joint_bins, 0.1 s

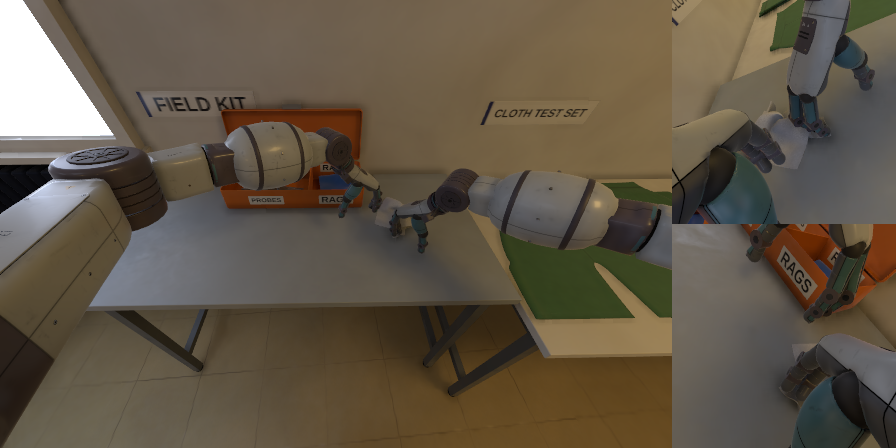R joints 96 55 -92 100 70 -50 17, 722 -236 851, -14 -9 -99, 83 54 -17, 88, tips 21 4 153, 30 113 155, 5 113 154. L joints 104 22 -93 77 89 -53 -11, 801 -75 909, -6 11 -99, -42 90 13, 102, tips 21 3 153, 30 -119 155, 6 -119 154. Torso joints 481. Base. Head 0 45. Camera 196 0 1447, 71 0 -71, 0 -100 0

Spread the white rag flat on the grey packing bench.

128 128 128 128 128 128 128 195 128 128 128 128 128 128 128 128 128 128 127 128 127 128 128 128 220 128 128 128 128 128 128 128 128 128 128 128 128 128 128 128
